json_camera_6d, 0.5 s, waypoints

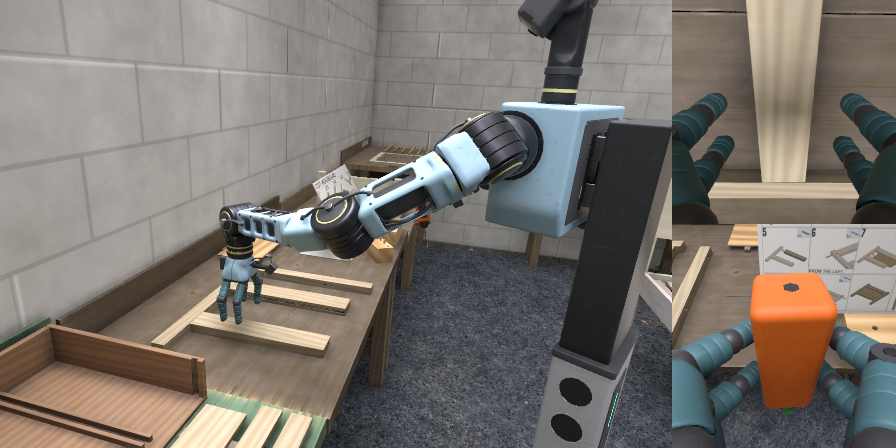R 288 -64 1469, -86 37 36, 26 -29 92, 34, tips 19 -22 128, 19 28 132, -19 28 132, -19 -22 129. L -226 198 1049, -5 95 31, -27 28 -92, 81, tips 19 48 131, 19 -49 131, -19 -48 131, -19 49 131. Base. Camera 1376, 4 -95 -31
{"right": {"position": [0.288, -0.064, 1.469], "rotation": [-0.448, -0.880, -0.154, 0.255, -0.291, 0.922], "gripper": 0.034, "thumb": [0.019, -0.022, 0.128], "index": [0.019, 0.028, 0.132], "middle": [-0.019, 0.028, 0.132], "ring": [-0.019, -0.022, 0.129]}, "left": {"position": [-0.226, 0.198, 1.049], "rotation": [0.961, 0.126, -0.245, -0.272, 0.283, -0.920], "gripper": 0.081, "thumb": [0.019, 0.048, 0.131], "index": [0.019, -0.049, 0.131], "middle": [-0.019, -0.048, 0.131], "ring": [-0.019, 0.049, 0.131]}, "base": [0.000, 0.000, 0.000]}

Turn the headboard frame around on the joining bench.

{"right": {"position": [0.218, -0.189, 1.630], "rotation": [-0.244, -0.946, -0.213, 0.352, -0.291, 0.890], "gripper": 0.020, "thumb": [0.018, 0.014, 0.107], "index": [0.018, -0.029, 0.086], "middle": [-0.020, -0.029, 0.086], "ring": [-0.020, 0.029, 0.086]}, "left": {"position": [-0.226, 0.198, 1.048], "rotation": [0.961, 0.126, -0.245, -0.271, 0.284, -0.920], "gripper": 0.081, "thumb": [0.019, 0.048, 0.131], "index": [0.019, -0.048, 0.131], "middle": [-0.019, -0.048, 0.131], "ring": [-0.019, 0.048, 0.131]}, "base": [0.000, 0.000, 0.000]}
